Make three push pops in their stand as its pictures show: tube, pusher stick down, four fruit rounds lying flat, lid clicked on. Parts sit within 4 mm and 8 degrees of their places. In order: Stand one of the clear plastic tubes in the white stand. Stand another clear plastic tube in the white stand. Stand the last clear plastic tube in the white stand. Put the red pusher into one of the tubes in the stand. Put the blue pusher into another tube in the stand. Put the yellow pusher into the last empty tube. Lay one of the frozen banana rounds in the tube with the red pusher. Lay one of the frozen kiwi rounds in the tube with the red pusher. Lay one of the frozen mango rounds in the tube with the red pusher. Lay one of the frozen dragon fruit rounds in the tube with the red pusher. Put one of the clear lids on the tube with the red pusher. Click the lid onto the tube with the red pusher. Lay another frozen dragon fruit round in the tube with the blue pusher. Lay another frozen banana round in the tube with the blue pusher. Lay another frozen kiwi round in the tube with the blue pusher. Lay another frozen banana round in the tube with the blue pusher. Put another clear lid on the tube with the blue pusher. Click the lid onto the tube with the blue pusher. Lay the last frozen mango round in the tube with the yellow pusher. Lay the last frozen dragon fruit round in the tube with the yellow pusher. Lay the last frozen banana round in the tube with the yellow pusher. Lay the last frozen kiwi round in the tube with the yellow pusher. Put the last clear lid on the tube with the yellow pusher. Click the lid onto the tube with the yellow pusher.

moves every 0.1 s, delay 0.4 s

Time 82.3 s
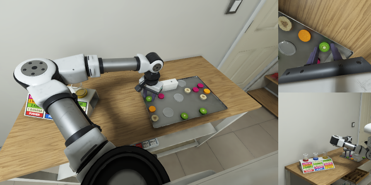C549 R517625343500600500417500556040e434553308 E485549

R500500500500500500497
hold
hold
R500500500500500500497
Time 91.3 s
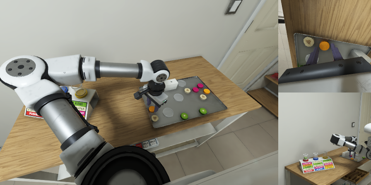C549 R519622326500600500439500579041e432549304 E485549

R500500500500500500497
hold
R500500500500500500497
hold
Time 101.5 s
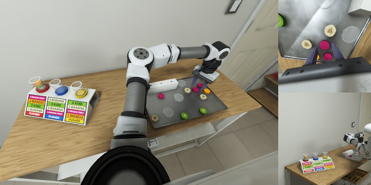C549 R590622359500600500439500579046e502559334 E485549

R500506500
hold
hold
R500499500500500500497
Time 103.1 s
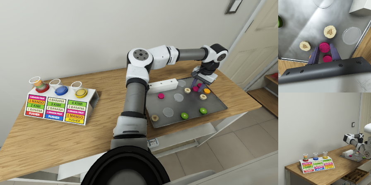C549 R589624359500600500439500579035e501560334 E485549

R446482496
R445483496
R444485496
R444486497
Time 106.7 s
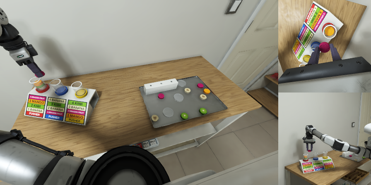C549 R384586353501600500439501579035e412552269 E485549

hold
hold
hold
hold
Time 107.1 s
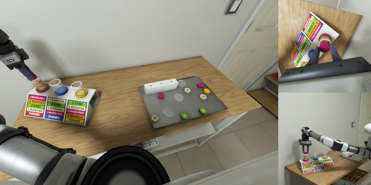C549 R376589352500600500439501579035e412554272 E485549

R500504500
R499508500
R499511500
R500509501500500500511
R500505500
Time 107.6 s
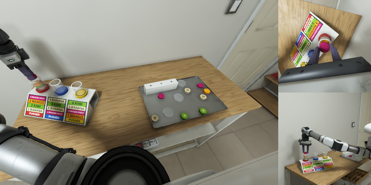C549 R376589352500600500439500579035e412554273 E485549

R500502500
hold
R500500500
hold
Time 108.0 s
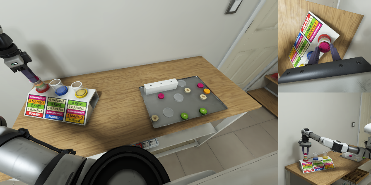C549 R375593353500600500439500579035e412556272 E485549

hold
R502489500
R507480499500500500518
R525479496
R542486493
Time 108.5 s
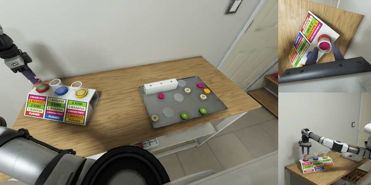C549 R375593353500600500439500579046e412556272 E485549

R553493491
R557498491
R558501491
R558503491
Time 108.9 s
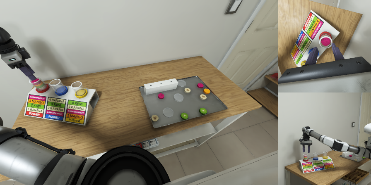C549 R380587352500600500439500579046e412553270 E485549

R558505490
R559506490
R559506491
R558507492
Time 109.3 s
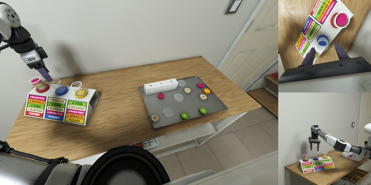C549 R399585348499600500439500579064e410551260 E485549

R558508491
R558509491
R558509491
R558509491
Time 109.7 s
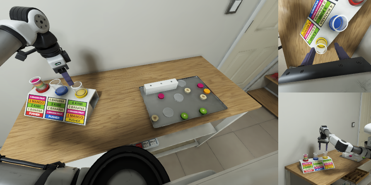C549 R426587343499600500439499579064e410550256 E485549

R558510491
R558511491
R557511491
R557512491
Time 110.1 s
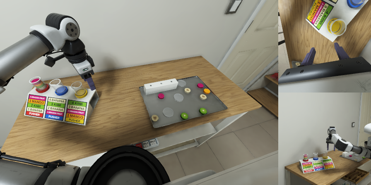C549 R450591338499600500439500579064e411548258 E485549

R556513491e508507538
R556513492e510509543
R556514492e516504544
R556514491e520507548
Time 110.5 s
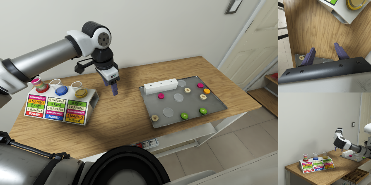C549 R474595333499600500439500579064e414545266 E485549

R556516491e524508549
R555517492e530501547
R554519492e533505547
R553520491501500499500e536514548
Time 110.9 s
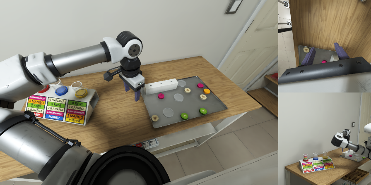C549 R494600330500600500439500579064e419546283 E485549

R550525492e538513543
R544527493e537508535
R531525496
R517520498
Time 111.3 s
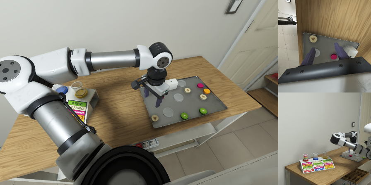C549 R520608325499600500439500579064e432548303 E485549

R506512499
hold
hold
hold
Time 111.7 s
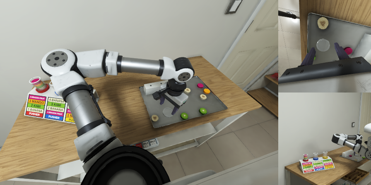C549 R538618321499600500439500579064e447552318 E485549

R500505501500500500495
R501511500
R501513500
R500511500
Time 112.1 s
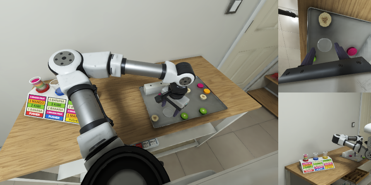C549 R539621321500600500439500579064e449553319 E485549

R500507500500500500495
hold
R500500500500500500495
hold
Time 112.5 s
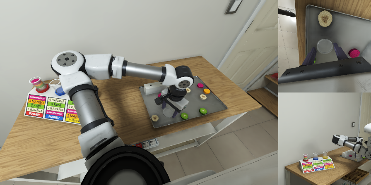C549 R540625321500600500439500579059e449555320 E485549

hold
hold
R495491501
R488481502
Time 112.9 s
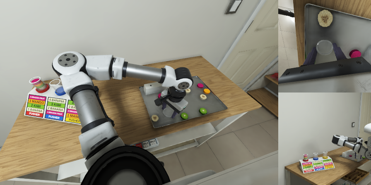C549 R540627321500600500439500579053e449555321 E485549

R474473504
R462471506
R453472507
R449475507
R447478508
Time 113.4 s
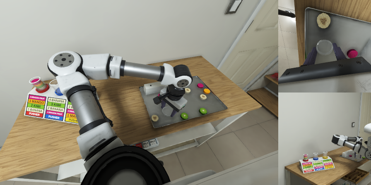C549 R538623321500600500439500579053e447554318 E485549

R446479509
R446481509
R445482509e475511460
R445483509
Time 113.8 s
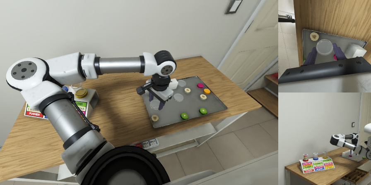C549 R520611325501600500439500579053e431552303 E485549

R445484508
R445485509e489490460
R445485509e492487462
R444485509e494493468
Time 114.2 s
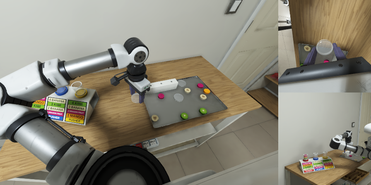C549 R497603329501600501439500579053e417555285 E485549

R444487509e498489471
R444488509e499489474
R444487509500500501500e499495482
R444488509e498502489
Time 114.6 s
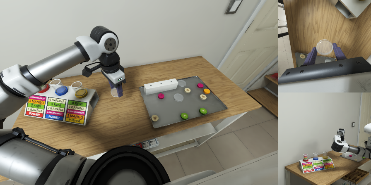C549 R474596333501600500439500579053e411554269 E485549

R444490509e499501493
R444491509e500499495
R444491509e504487496
R443491510e504487499
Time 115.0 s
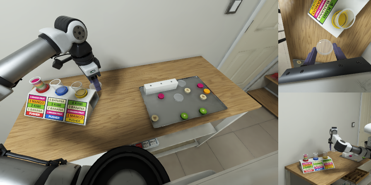C549 R450591338501600500439500579053e410552259 E485549

R443492510
R443494509
R444496510
R443497510
